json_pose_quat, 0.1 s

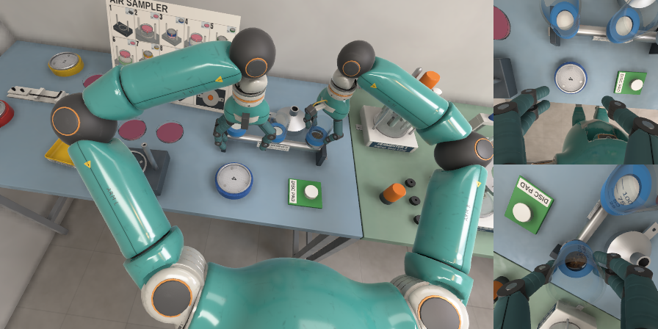R 540 -70 119, 0 0 -100, 81 59 0, 50, tips 0 -35 145, 12 33 146, -12 33 146. L 416 142 188, 0 0 -100, 0 -100 0, 77, tips 0 48 145, 12 -47 146, -12 -47 146. Base. Camera 73 134 658, 52 -1 -86, 10 -99 7
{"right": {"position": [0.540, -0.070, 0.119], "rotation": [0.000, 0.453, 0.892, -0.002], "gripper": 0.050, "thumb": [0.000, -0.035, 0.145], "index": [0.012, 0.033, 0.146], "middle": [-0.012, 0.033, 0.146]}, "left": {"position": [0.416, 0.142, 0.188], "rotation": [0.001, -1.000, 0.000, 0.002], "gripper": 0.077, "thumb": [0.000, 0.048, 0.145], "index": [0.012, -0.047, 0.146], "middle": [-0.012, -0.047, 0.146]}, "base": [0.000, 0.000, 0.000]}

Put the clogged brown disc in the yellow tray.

{"right": {"position": [0.540, -0.069, 0.121], "rotation": [0.005, 0.453, 0.892, -0.002], "gripper": 0.036, "thumb": [0.000, -0.009, 0.137], "index": [0.012, 0.016, 0.142], "middle": [-0.012, 0.015, 0.142]}, "left": {"gripper": 0.078}}
